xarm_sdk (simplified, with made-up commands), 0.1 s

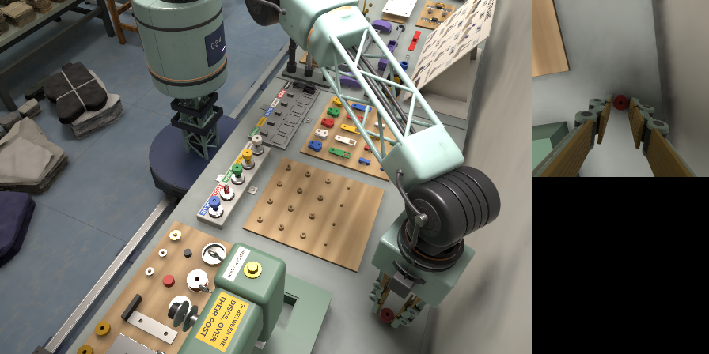R 903 -679 828, 0 0 -100, 96 -29 0, 31. Base. Camera 817 -1062 1590, -27 59 -76, 91 42 0
arm.set_servo_cartesian([903.0, -678.6, 827.8, -180.0, -0.1, 72.9])
arm.set_gripper_position(151)
base.move(0.0, 0.0, 0.0)

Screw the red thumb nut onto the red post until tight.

arm.set_servo_cartesian([904.4, -676.8, 814.8, -180.0, -0.1, 72.9])
arm.set_gripper_position(180)
